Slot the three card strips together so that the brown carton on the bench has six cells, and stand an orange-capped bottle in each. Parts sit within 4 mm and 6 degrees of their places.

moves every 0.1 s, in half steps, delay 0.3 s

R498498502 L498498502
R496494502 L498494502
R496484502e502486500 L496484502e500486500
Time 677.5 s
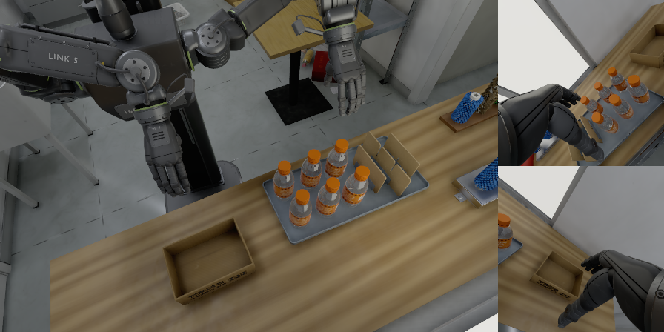C556 R455617332500600500524500403081t513490603i518589604m503590605r489590602l476588586e375552355 L539614374500600500475500597080t513510603i518411604m503410605r489410602l476412586e527590469

R496468502e502468500 L496468502e500468500
R498452502e502452500 L496450502e500452500
R498438502e500446500 L498436502e502446496
R498436502e500446500 L498434502e502446496
R496440502e500448500 L498440500e502448496
R496446502e502450500 L496446500e502450498
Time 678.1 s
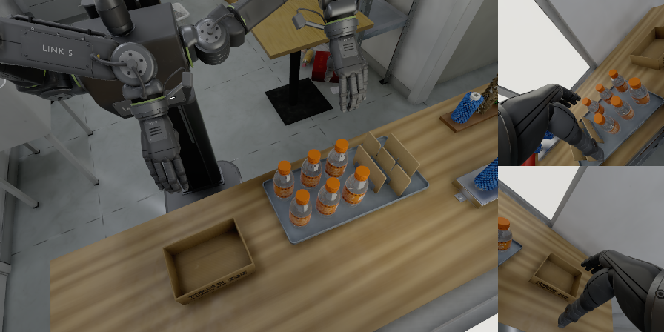C556 R455614332500600500524500403081t513490603i518589604m503590605r489590602l476588586e375548355 L539611374500600500475500597080t513510603i518411604m503410605r489410602l476412586e527586469

R496448502e502450500 L496448500e500450500
R498448502e502450500 L496446502e500450500
R498448502e502450500 L496446502e500450500
R498450502e504450500 L498450502e500452500
R496450500e502450500 L498450502e500450500
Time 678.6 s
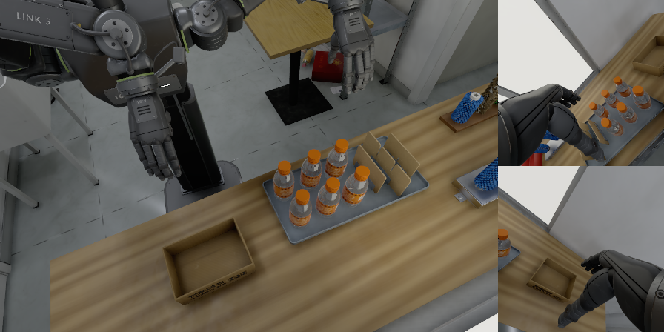C556 R455601332500600500524500403081t513490603i518589604m503590605r489590602l476588586e375536355 L539598374500600500475500597080t513510603i518411604m503410605r489410602l476412586e527575468

R496454500e504452498 L498454502e500450502
R496466502e506456496 L496464502e498454504
R498482502
hold
hold
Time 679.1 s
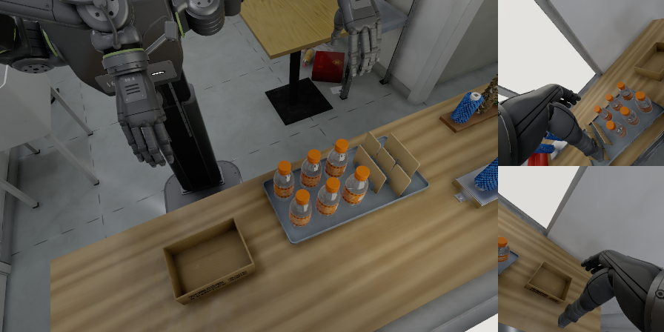C556 R455590332500600500524500403081t513490603i518589604m503590605r489590602l476588586e375526355 L540587374500600500475500597080t513510603i518411604m503410605r489410602l476412586e527564468

hold
hold
hold
B500501501
R496498502 B502509504
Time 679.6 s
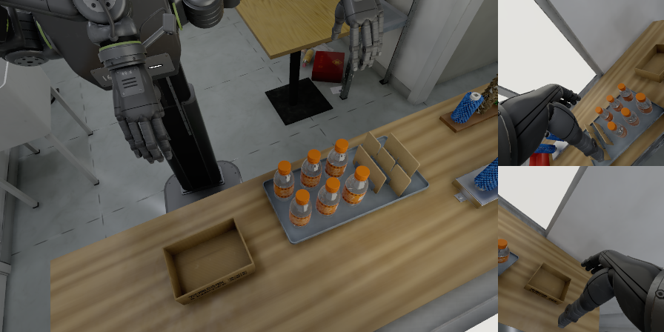C556 R455588332500600500524500403081t513490603i518589604m503590605r489590602l476588586e375522355 L539584374500600500475500597080t513510603i518411604m503410605r489410602l476412586e527560469

B504521509
B506534514
B507543518
B509549521
B509551521
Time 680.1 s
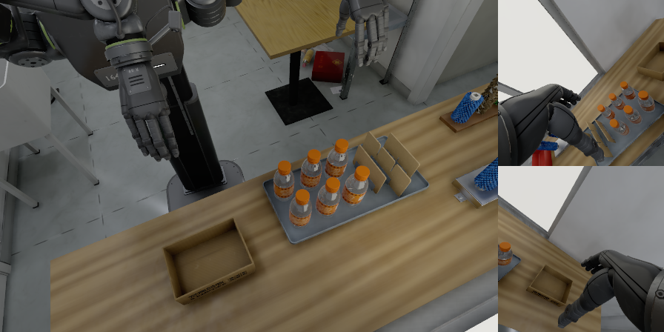C556 R460587332501600500526500403081t513490603i518589604m503590605r489590602l476588586e380522355 L544584377501600500474500596080t513510603i518411604m503410605r489410602l476412586e530560470

B509549520
B507542518
B505532514
B503519508
hold
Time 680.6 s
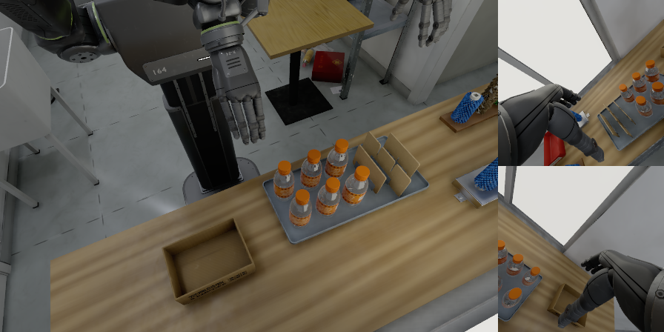C556 R495588339500600500533500406081t513490603i518589604m503590605r489590602l476588586e410522355 L576585389499600500467500594080t513510603i518411604m503410605r489410602l476412586e552560481

hold
R490498498
hold
hold
hold
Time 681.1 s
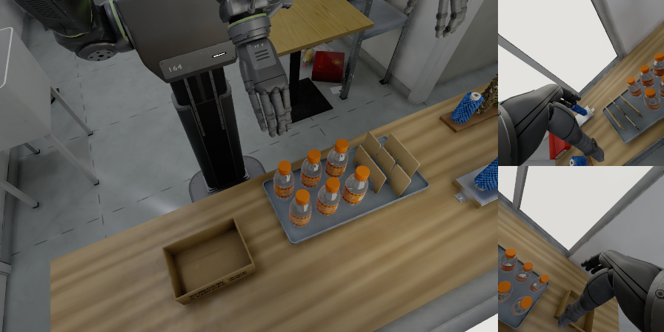C556 R502587341500600500535500406081t513490603i518589604m503590605r489590602l476588586e420522356 L581584393500600500465500594080t513510603i518411604m503410605r489410602l476412586e560560485

hold
hold
hold
hold
Li499500500m500511500r500504501
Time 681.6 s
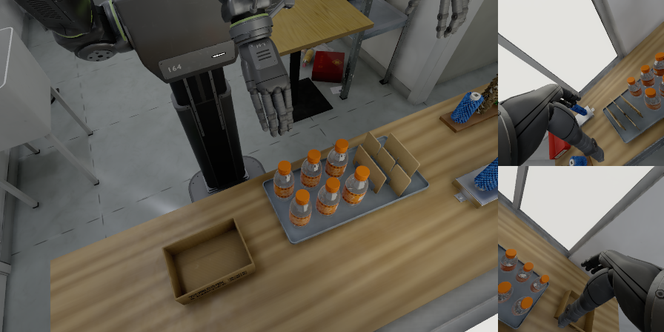C556 R503588342500600500535500406081t513490603i518589604m503590605r489590602l476588586e421522356 L583585393499600500465500594080t513510603i518411604m503410605r489410602l476412586e560560485

Li497500500m500533492r500524499l501513505
Li496500500m501548473r501551481l504539502
Li496500500m502540461r502550460l506553481
Lm502520466r503530456l504540462
Ll503517464
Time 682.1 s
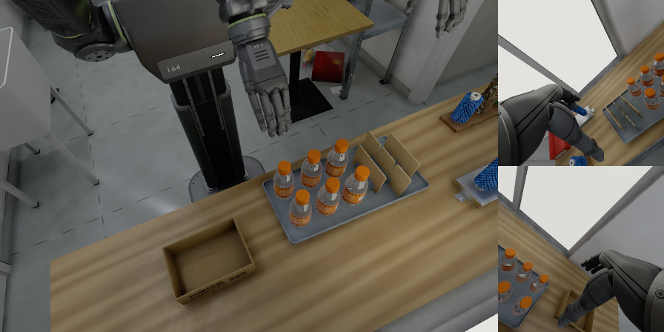C556 R503587341500600500535500406081t513490603i518589604m503590605r489590602l476588586e421522356 L582584393500600500465500594075t513510603i516411604m503433602r489425603l477419589e560560485

Ll501502482
Lr500499497l500500494
Lr500500499l500499498
R498500502i499500500m500489500r500496501 Lr500500499l500499498
Ri497500500m500467492r500476499l501487505
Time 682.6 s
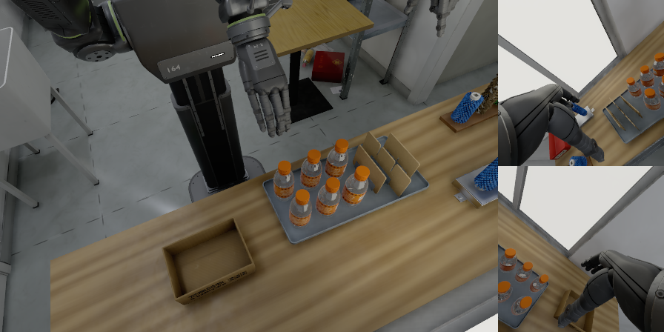C556 R503587341500600500535500406081t513490603i518589604m503590605r489590602l476588586e421522356 L582584393500600500465500594060t513511603i513412604m505463563r492467557l482468553e560560485

Ri496500500m501452473r501449481l504461502
Ri496500500m502460461r502450459l506447481
Rm502480466r503470456l505460461
hold
hold
